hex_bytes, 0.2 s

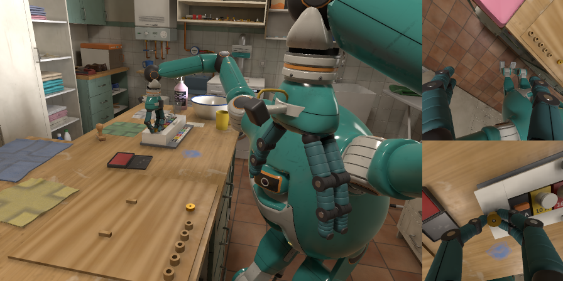R -227 403 1142, 0 100 0, 46 0 89, 16, tips 0 -17 146, 12 16 147, -12 17 147. L 113 193 322, 0 100 0, -46 0 89, 126, tips 0 75 145, 12 -74 147, -12 -74 147. Base. Camera 485, 2 36 93, 100 -5 0

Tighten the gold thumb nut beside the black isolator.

80A8068007F6803BCBFD9800800800800800800800800800800800800800800800000800800800800800800800800800800800800
